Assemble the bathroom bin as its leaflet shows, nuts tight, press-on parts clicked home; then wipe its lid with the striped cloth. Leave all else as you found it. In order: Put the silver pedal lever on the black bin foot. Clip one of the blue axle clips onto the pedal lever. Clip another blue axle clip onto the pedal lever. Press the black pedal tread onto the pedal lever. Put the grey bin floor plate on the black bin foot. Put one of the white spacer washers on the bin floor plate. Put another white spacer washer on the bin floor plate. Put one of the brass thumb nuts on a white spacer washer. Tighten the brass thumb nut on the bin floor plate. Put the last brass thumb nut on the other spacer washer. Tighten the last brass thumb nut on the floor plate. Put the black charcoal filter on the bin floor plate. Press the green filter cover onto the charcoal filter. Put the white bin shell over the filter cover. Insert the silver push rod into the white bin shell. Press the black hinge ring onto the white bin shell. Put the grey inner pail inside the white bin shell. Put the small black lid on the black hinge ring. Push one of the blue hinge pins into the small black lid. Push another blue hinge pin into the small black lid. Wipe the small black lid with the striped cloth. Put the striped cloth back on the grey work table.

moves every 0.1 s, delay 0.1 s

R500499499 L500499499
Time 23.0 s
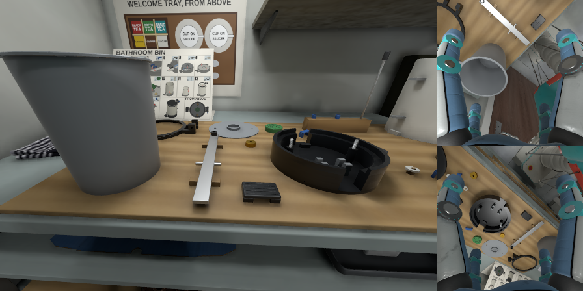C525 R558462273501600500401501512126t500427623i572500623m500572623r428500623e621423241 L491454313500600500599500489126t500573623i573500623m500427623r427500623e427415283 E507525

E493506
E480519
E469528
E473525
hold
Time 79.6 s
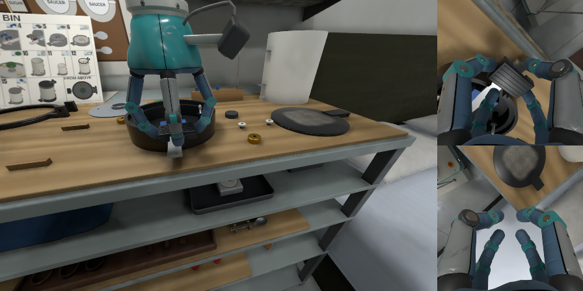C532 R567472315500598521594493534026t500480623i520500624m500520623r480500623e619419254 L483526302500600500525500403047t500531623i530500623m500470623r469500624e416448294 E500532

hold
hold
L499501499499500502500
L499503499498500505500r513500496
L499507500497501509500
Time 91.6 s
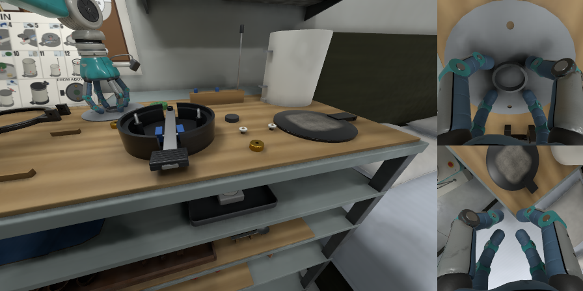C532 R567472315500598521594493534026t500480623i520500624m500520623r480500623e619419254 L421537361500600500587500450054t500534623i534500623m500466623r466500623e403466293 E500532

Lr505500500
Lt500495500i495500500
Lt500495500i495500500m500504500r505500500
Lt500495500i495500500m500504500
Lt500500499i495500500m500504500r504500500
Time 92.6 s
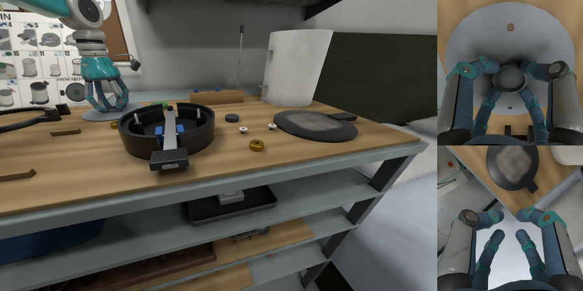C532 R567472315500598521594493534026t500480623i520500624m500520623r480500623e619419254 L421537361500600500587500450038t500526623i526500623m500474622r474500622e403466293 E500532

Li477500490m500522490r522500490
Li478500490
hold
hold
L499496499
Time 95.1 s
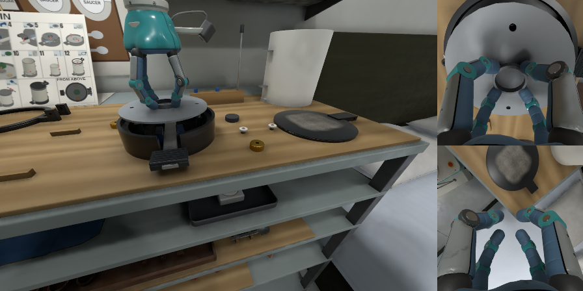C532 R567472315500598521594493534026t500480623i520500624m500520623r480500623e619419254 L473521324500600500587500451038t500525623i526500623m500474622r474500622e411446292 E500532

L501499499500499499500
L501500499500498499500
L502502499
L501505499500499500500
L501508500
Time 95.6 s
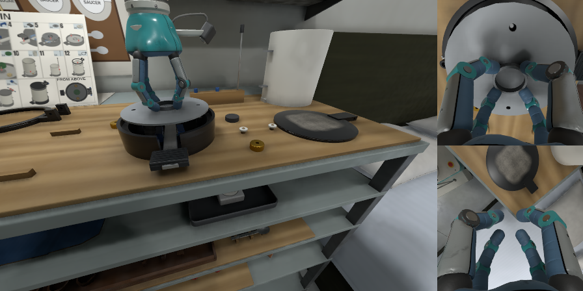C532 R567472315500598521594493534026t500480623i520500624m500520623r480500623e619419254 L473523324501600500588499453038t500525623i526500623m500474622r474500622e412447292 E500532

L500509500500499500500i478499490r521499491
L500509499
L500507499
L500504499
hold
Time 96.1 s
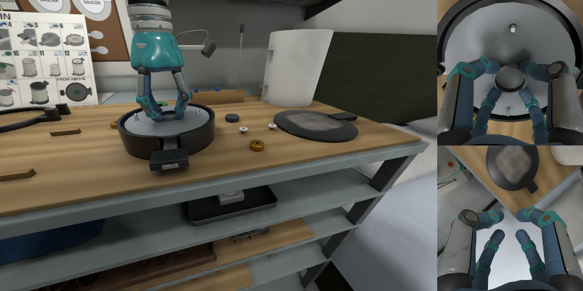C532 R567472315500598521594493534026t500480623i520500624m500520623r480500623e619419254 L474528324501600500589499454038t500525623i526500623m500474622r474500622e412450293 E500532

L500499499i478499490m499522490r521499491
Li478499490m499522490r521499491
Li478499490m499522490r521499491
Lt500487495i483499493m499517493r516499493
Lt500496498i494500498m500506498r506500498
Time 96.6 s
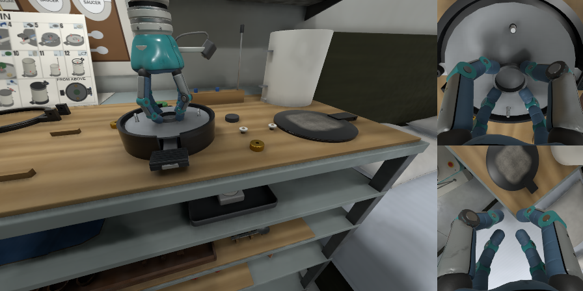C532 R567472315500598521594493534026t500480623i520500624m500520623r480500623e619419254 L474528324501600500589499454039t500526623i526500623m500474622r474500622e412450293 E500532

Lt500501500i501500500m500499500r499500500
Lt500502500i502500500m500498500r498500500
Lt500503500i503500500m500497500r497500500
Lm500497500r497500500
Lt500502500i502500500r498500500
Lt500502500i502500500
Lr499500500
Lm500499500
L500498499i501500500
L501494499
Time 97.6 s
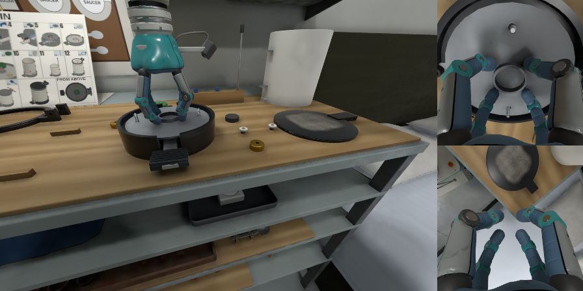C532 R567472315500598521594493534026t500480623i520500624m500520623r480500623e619419254 L474528324501600500589499454049t500531623i531500623m500469623r469500623e412450293 E500532

L505489499t500496500i496500500m500503500r503500500
L515484499t500488500i488500500m500511500r511500500
L527482499
L540482499t500496499i494500499m500506499r506500499e535494504
L548485499500501500500t500498500i497500500m500502500r502500500e544497504
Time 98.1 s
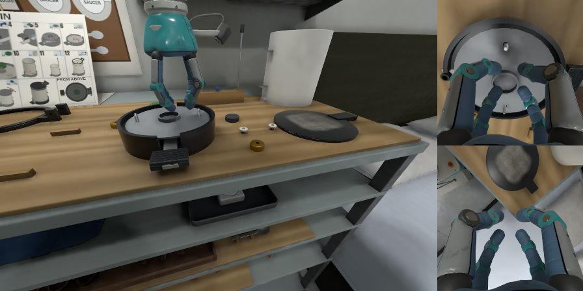C532 R567472315500598521594493534026t500480623i520500624m500520623r480500623e619419254 L485521324501600500589499454029t500521623i521500623m500478623r478500623e421447294 E500532

L550493498t500497499i495500498m500504499r504500499e547502503
L548503499500501500500t500490496i487500494m500512495r512500495
L539515500500502500500t500499500i498500500m500501500r501500500
L527525501500503500500t500496499i493500498m500507498r507500498
L515524502t500505502i506500503m500496503r495500503
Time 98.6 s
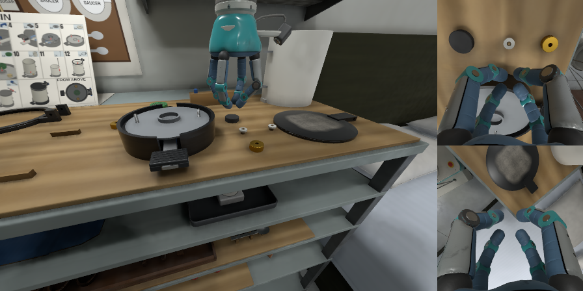C532 R567473315500598521594493534026t500480623i520500624m500520623r480500623e619419254 L507526324500600499587499451018t500516621i514500621m500484621r484500621e443453295 E500532

R500498499 L505517501500501500500
L501508499
L500502499
hold
Lm500499500
hold
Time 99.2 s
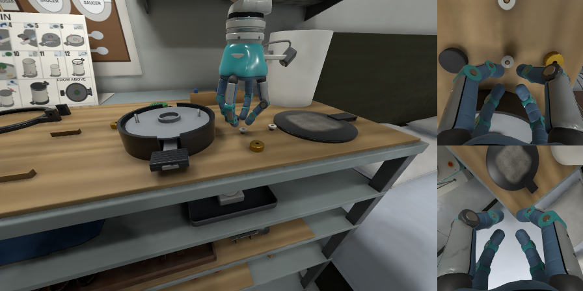C532 R567472315500598521594493534026t500480623i520500624m500520623r480500623e619419254 L509531325500600499587499450025t500520623i519500623m500481623r480500623e446457295 E500532

hold
hold
L499498499
hold
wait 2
L503502501
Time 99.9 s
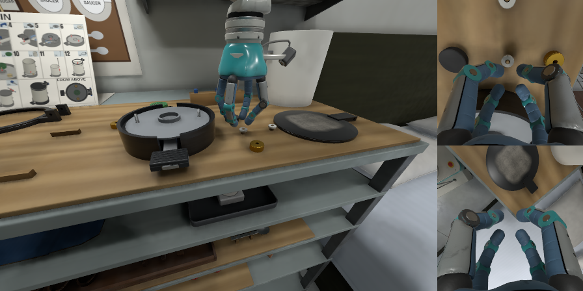C532 R567472315500598521594493534026t500480623i520500624m500520623r480500623e619419254 L508531325500600499587499450026t500520623i519500623m500480623r480500623e445457295 E500532

L506506502501500500500
L507511503501501501500
L506512503
L504510501
L501506500
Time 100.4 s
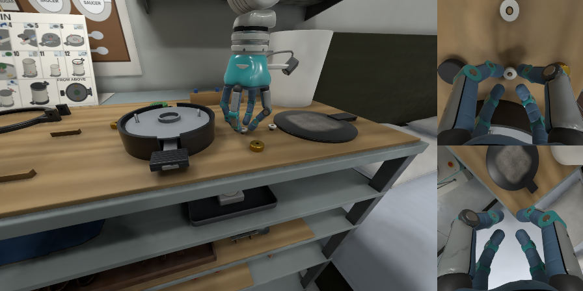C532 R567473315500598521594493534026t500480623i520500624m500520623r480500623e619419254 L511536326499600500586501449026t500520623i519500623m500480623r480500623e450461295 E500532

L500503499
hold
hold
Lt500497500i497500500m500504500r504500500
Lt500496500i496500500m500505500
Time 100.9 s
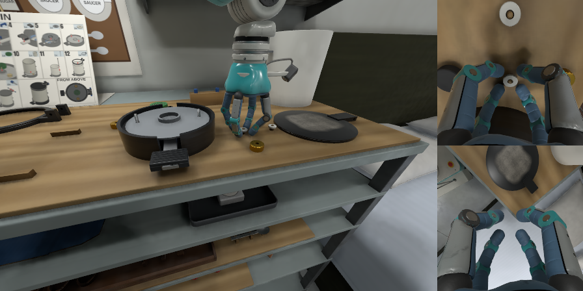C532 R567472315500598521594493534026t500480623i520500624m500520623r480500623e619419254 L511537326500600500586501449026t500520623i519500623m500480623r480500623e450462295 E500532

Lr505500500
Lt500496500i496500500m500505500r505500500
Lt500496500i496500500m500505500r505500500
Lt500496500i496500500m500505500r505500500
Lt500498499i496500498m500504498r504500498
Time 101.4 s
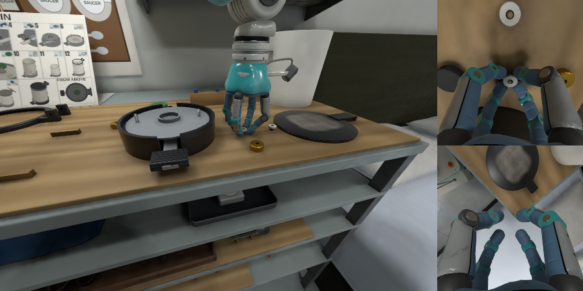C532 R567472315500598521594493534026t500480623i520500624m500520623r480500623e619419254 L511537326500600500586500449015t500515623i515500623m500486624r486500624e450462295 E500532

Lt500495496i491500495m500509494r509500494
Lt500494496i490500494m500510493r510500493
Li491500495m500509495r509500495
Lm500507497
Lm500506498r507500497
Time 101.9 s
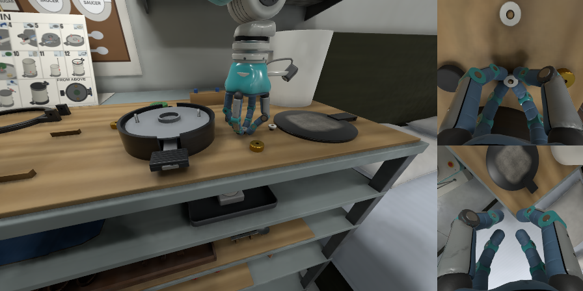C532 R567472315500598521594493534026t500480623i520500624m500520623r480500623e619419254 L511537326500600500586501449012t500515622i514500622m500489622r488500622e450462295 E500532

hold
L500497499
L499493499
L497486499
L490474499
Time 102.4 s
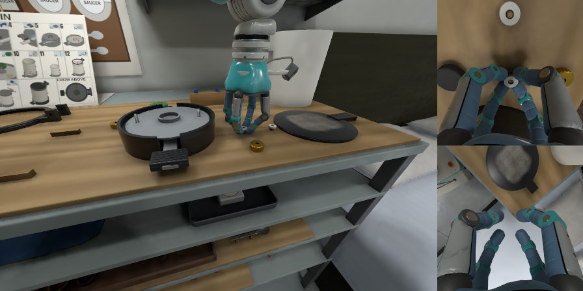C532 R567473315500598521594493534026t500480623i520500624m500520623r480500623e619419254 L511536326500600500586500449011t500514622i513500622m500489622r487500622e449460295 E500532

L481465499i493501497r509501496
L470465498
L460470496i493501497r509501496
L452478495i495501497m500507496r508501496e452479497
L447486495500500500500i494501497r508501496e449483494
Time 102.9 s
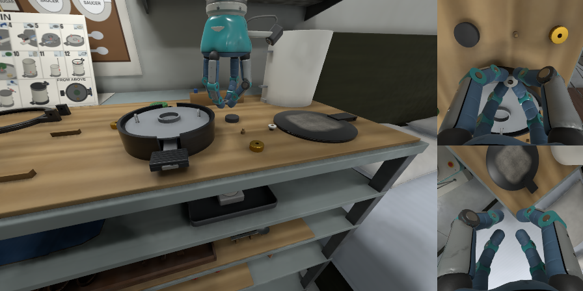C532 R567472315500598521594493534026t500480623i520500624m500520623r480500623e619419254 L496520325500600501586500449012t500514622i512500622m500488623r487500623e430448295 E500532

L446493494i493502497r509502496e450489492
L447497493i493502497r509502496e451492489
L449505492500500500500i493502497r509502496e455497488
L453510492i493502497r509502496
L465510493i493502497r509502495
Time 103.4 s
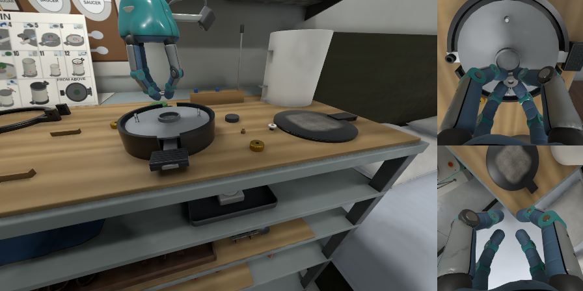C532 R567472315500598521594493534026t500480623i520500624m500520623r480500623e619419254 L467519322500600501586500449012t500514622i513500622m500488622r487500623e404444289 E500532

L478506495i493502497r509502495
L490502497i493502497r509502495
Li493502497r509502496
Li493502496r509502495
Li493502496r509502495
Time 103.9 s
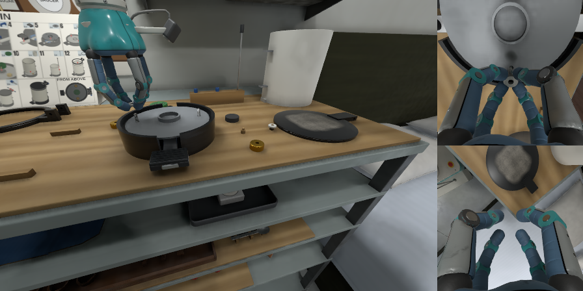C532 R567472315500598521594493534026t500480623i520500624m500520623r480500623e619419254 L459522320500600500586500449012t500514622i513500622m500488622r487500623e399445287 E500532

Li493502497m500506497r510502495
L500499499t500494497i494502497r510502495
L500500499i494502497r510502495
L500502500i494502497r510502495
L501504500i494502497r510502495
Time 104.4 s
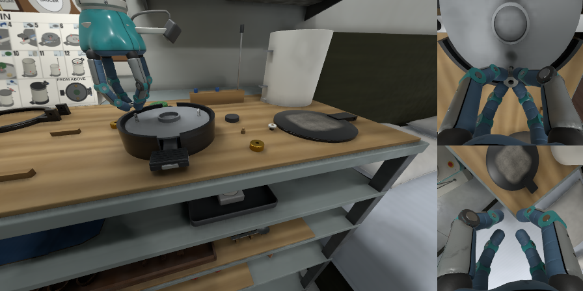C532 R567472315500598521594493534026t500480623i520500624m500520623r480500623e619419254 L459522320500600500586500449012t500514622i513500622m500488622r487500622e399445287 E500532

L501506500i494502497r510502495
L500507499i494502497r510502495
L500507499499500500500i494502497m499506497r510502495
L500507499i494502497m499506497r510502495
L500505499i494502497m499506497r510502495
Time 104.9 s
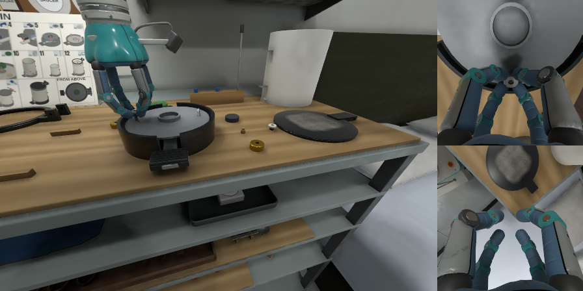C532 R567472315500598521594493534026t500480623i520500624m500520623r480500623e619419254 L459526320500600500586500449012t500514622i512500622m500488622r487500622e400447288 E500532

R500499499 L500504499i494502497m499506497r510502495
Lt500500501m500504498r504500498
Lt500500501i497500499m500505498r504500498
hold
Lt500499499i498500499m500504498
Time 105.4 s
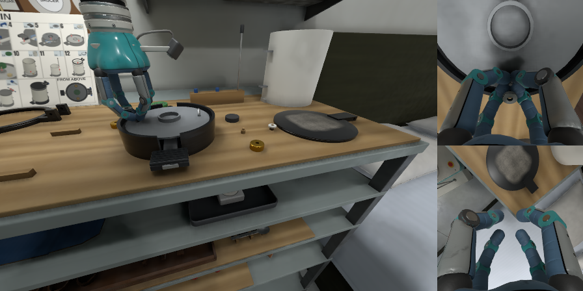C532 R567472315500598521594493534026t500480623i520500624m500520623r480500623e619419254 L459528320500600499586500449004t500509621i508500620m500492620r491500620e400448288 E500532

hold
hold
Lt500501500i499500500m500503499r503500499
Lt500502501i501500501m500501500r501500500
Lt500503502i503500502m500499501r500500501
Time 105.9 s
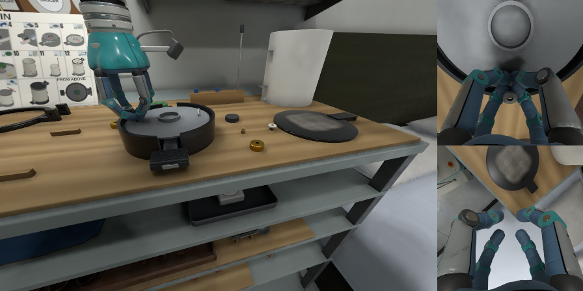C532 R567472315500598521594493534026t500480623i520500624m500520623r480500623e619419254 L459528320500600499586500449004t500509620i508500620m500492620r491500620e400448288 E500532

Lt500503502i503500502m500499501r499500501
Lt500503501i503500501m500498501
Li503500501r499500501
Lt500500501i501500500r500500501
hold
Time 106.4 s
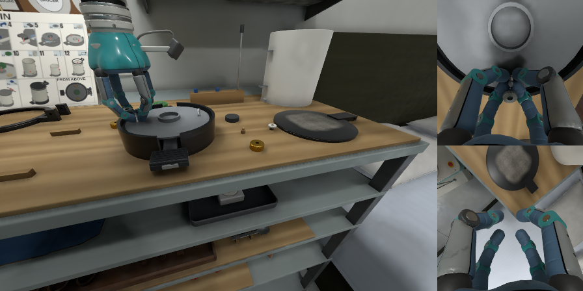C532 R567472315500598521594493534026t500480623i520500624m500520623r480500623e619419254 L459528320500600499586500449010t500513622i511500622m500490622r489500622e400448288 E500532

Li501500500
Li500500501
hold
Lm500500501
Lr501500500
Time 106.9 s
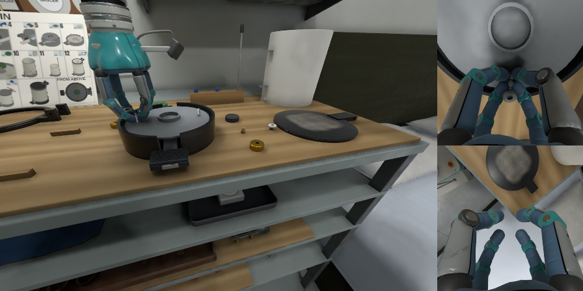C532 R567472315500598521594493534026t500480623i520500624m500520623r480500623e619419254 L459528320500600499586500449009t500513623i512500623m500490622r489500623e400448288 E500532

Lm500501501
Lt500499500m500501500
Li499500500
Lr502500500
Lm500501500
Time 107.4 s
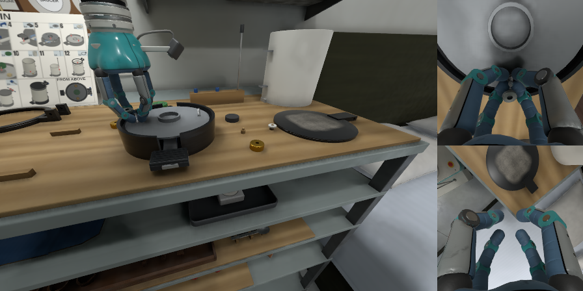C532 R567472315500598521594493534026t500480623i520500624m500520623r480500623e619419254 L459528320500600499586500449008t500512623i511500623m500490623r489500623e400448288 E500532

hold
Lr502500499
hold
Lm500501499
L500496499
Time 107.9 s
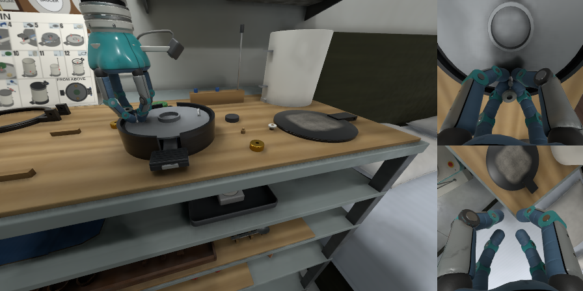C532 R567472315500598521594493534026t500480623i520500624m500520623r480500623e619419254 L459528320500600499586500449008t500512623i511500623m500490623r490500623e400448288 E500532

hold
hold
hold
hold
L499492499
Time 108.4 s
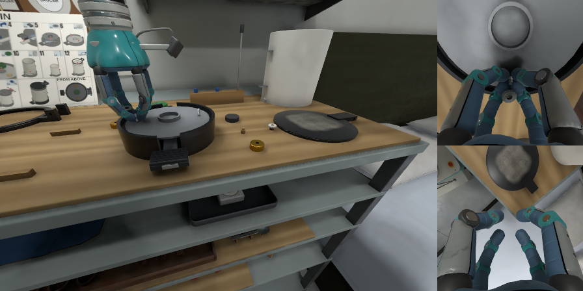C532 R567472315500598521594493534026t500480623i520500624m500520623r480500623e619419254 L459527320500600499586500449007t500512623i511500623m500491622r490500623e400448288 E500532

L498487498
L494487496t500499500
L488492493
L482496489i499500500
L478499487t500495500i496500501m500503501r504500501
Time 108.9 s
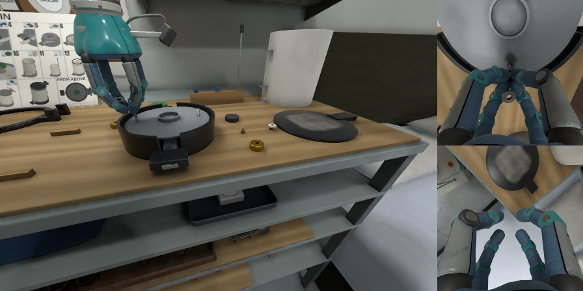C532 R567472315500598521594493534026t500480623i520500624m500520623r480500623e619419254 L456523318500600500586500449006t500511623i511500623m500491622r491500623e394445285 E500532

L476500486
L475501485t500495500i495500500m500504500r505500500
L476502486t500494500i494500499m500506500r505500499
L479504488t500497499i496500498m500503499r505500498
L485509491t500497498i495500498m500504498r506500498
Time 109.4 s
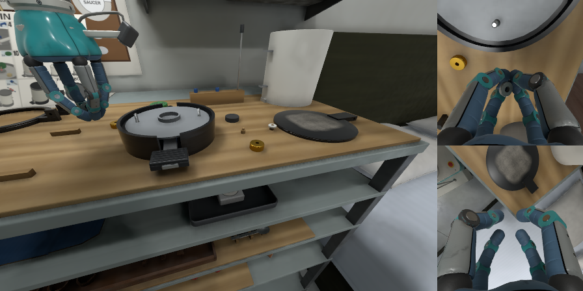C532 R567472315500598521594493534026t500480623i520500624m500520623r480500623e619419254 L443524311501600499586499449001t500507625i508500625m500493625r493500625e383445277 E500532

L491515495t500496498i494500498m500505498e496504498
L496519498500500501500i494500498
L499519499m500504498r505500497
L500517499t500496498r505500497
L501513499
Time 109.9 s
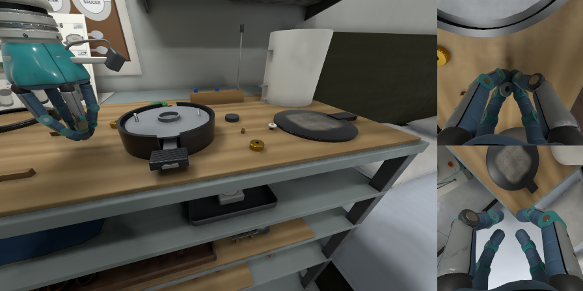C532 R567472315500598521594493534026t500480623i520500624m500520623r480500623e619419254 L439533309500600499586500449001t500507625i508500625m500493624r493500625e382449278 E500532

L500508499m500504498r505500497
L500504500m500503498r504500498
Lt500502499i501500498m500497499r498500499
Lt500512499i511500499m500486500r486500500
L500499499t500519499i518500499m500480500r480500499
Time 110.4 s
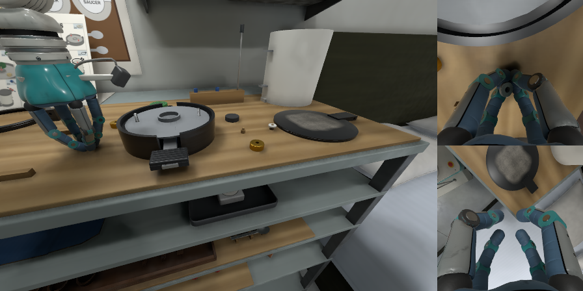C532 R567472315500598521594493534026t500480623i520500624m500520623r480500623e619419254 L439537309500600499586500449003t500509624i509500624m500492624r492500624e383451279 E500532

Li517500499m500482499r482500499
Lm500489499
Lm500495500
hold
hold
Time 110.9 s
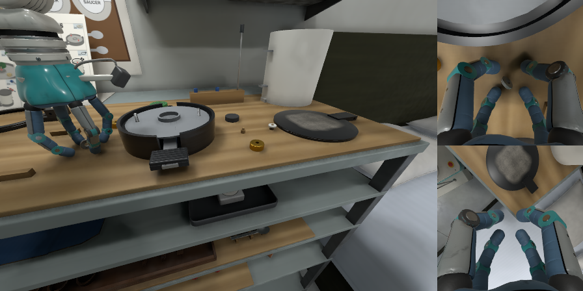C532 R567472315500598521594493534026t500480623i520500624m500520623r480500623e619419254 L439537309500600499586500449040t500527623i526500623m500473623r473500623e383451279 E500532

Lm500501500r501500500
Lm500501500r501500500
hold
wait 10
L498498500
L496497502
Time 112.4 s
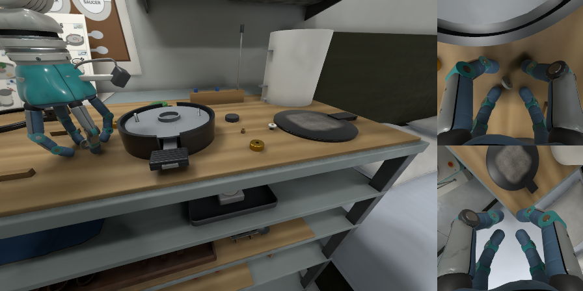C532 R567472315500598521594493534026t500480623i520500624m500520623r480500623e619419254 L439537309500600499586500449040t500527623i527500623m500473623r474500623e382450278 E500532

L493496504
L490495505
L489496505
L491497505
L494496503
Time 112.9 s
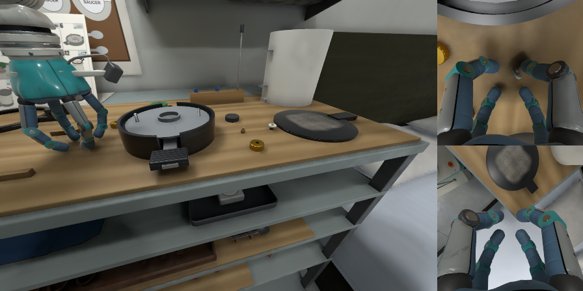C532 R567472315500598521594493534026t500480623i520500624m500520623r480500623e619419254 L435535311500600499586500449040t500527623i527500623m500473623r474500623e380450276 E500532

L497495501
L500494498
L503494496
L504496496
L504498496
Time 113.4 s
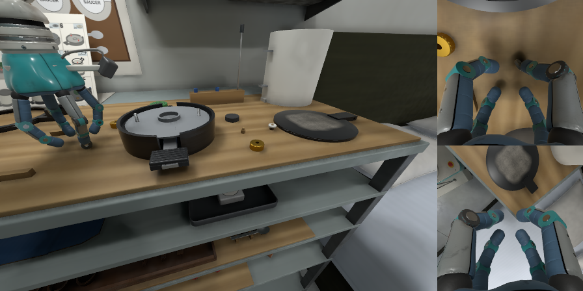C532 R567472315500598521594493534026t500480623i520500624m500520623r480500623e619419254 L434533311500600500586500449040t500527623i527500623m500473623r474500623e380449276 E500532

hold
hold
hold
L500499500
L500501500
L499503501
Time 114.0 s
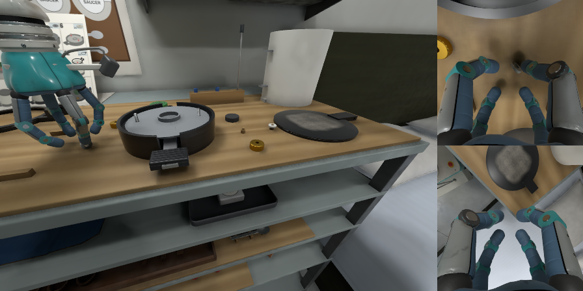C532 R567472315500598521594493534026t500480623i520500624m500520623r480500623e619419254 L435533311500600499586500449040t500527623i527500623m500473623r474500623e380449276 E500532

L497503502
L496502502
L494501503
L494499503
L494498503
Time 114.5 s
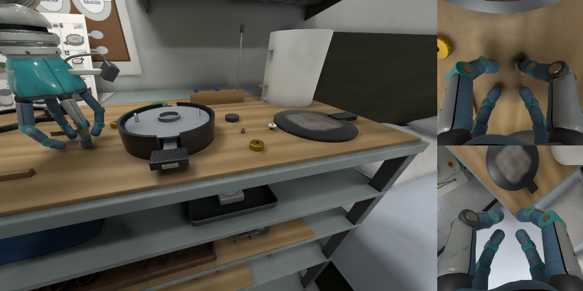C532 R567472315500598521594493534026t500480623i520500624m500520623r480500623e619419254 L433535312500600499586500449040t500527623i527500623m500473623r474500623e379451276 E500532

L496498502
L498499500
L500498499
L502497498
L505496496
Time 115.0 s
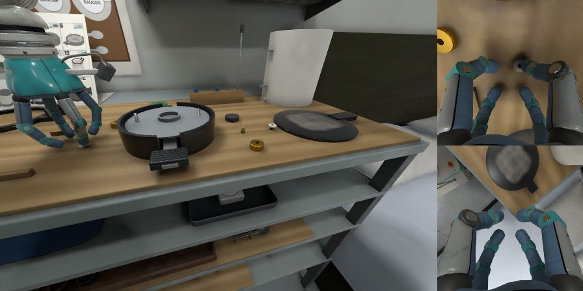C532 R567472315500598521594493534026t500480623i520500624m500520623r480500623e619419254 L432535313500600499586500449040t500527623i527500623m500473623r474500623e379450275 E500532

L507496495
L506496496
L505497497
hold
hold
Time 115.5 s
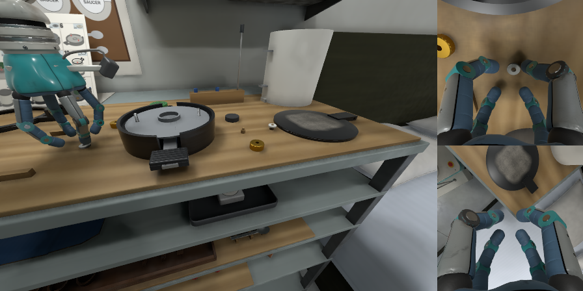C532 R567472315500598521594493534026t500480623i520500624m500520623r480500623e619419254 L435534311500600499586500449040t500527623i527500623m500473623r474500623e380450276 E500532

hold
Lt500494500i496500500m500505500r505500500
L500499499
L501501499t500494500i496500500m500505500r505500500
L502502498i496500500m500504500r504500500
L502502498501500499500t500496499i496500499m500505499r504500499
